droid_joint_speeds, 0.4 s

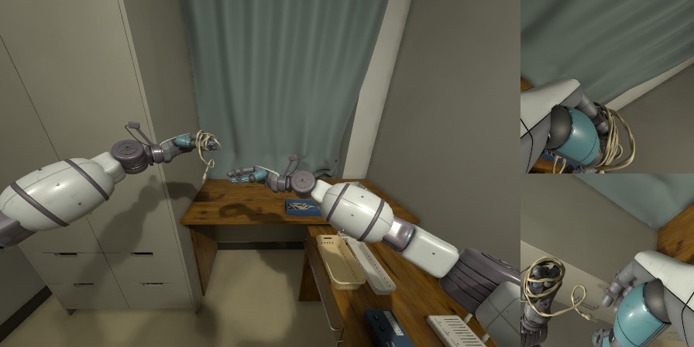R joints 82 36 -63 95 117 -25 51, 758 99 507, -29 96 -1, 95 29 -14, 36, tips 21 30 153, 30 86 154, 6 86 155. L joints 85 57 -55 94 139 -31 34, 791 171 628, -9 -100 0, -100 9 0, 0, tips 22 -53 153, 32 -65 156, 7 -55 151. Torso joints 520. Base. Head 0 23. Camera 179 0 770, 92 0 -39, 0 -100 0

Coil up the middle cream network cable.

[0.50, 0.13, -0.68, 0.24, -1.27, 0.49, 1.44, 0.72, 0.000, 0.002, 0.000, 0.000, -0.001, 0.000, 0.000, -0.001, 0.000, 0.00, 0.00, 0.00, 0.00, 0.00, 0.00, 0.01, 1.00, 0.000, 0.000, 0.000, 0.000, 0.000, 0.000, 0.000, 0.000, 0.000, 0.000, 0.000, 0.000, 0.000, 0.00, 0.00]
